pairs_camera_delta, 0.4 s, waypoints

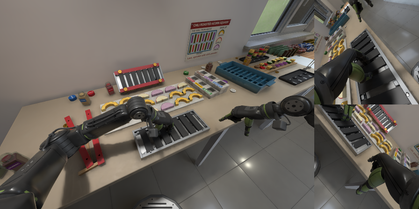R 360 103 539, -1 73 68, -71 -49 51, 71, tips 15 -12 123, 15 104 124, 6 43 74, -10 41 66, -22 39 59. L 33 132 554, 0 72 70, -91 29 -29, 27, tips 15 -24 124, 24 -66 125, 7 -66 125, -10 -43 56, -22 -42 51. Base. Head 0 44. Camera 513, 0 -72 -70

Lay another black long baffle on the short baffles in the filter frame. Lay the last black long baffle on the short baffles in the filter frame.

R: position x=+0 y=+0 z=+0 grip=-1 thumb thumb_x=+0 thumb_y=+0 thumb_z=+0 index index_x=+0 index_y=+1 index_z=+0 middle middle_x=+0 middle_y=+0 middle_z=+0 ring ring_x=+0 ring_y=+0 ring_z=+0 little little_x=+0 little_y=+0 little_z=+0 | L: position x=-2 y=+1 z=+0 rotation rx=-0.1 ry=+0.0 rz=+0.0 thumb thumb_x=+0 thumb_y=+1 thumb_z=+0 index index_x=+0 index_y=-1 index_z=+0 middle middle_x=+0 middle_y=-1 middle_z=+0 ring ring_x=+0 ring_y=+0 ring_z=+0 little little_x=+0 little_y=+0 little_z=+0 | base forward=+0 left=+0 turn_left=+0.0
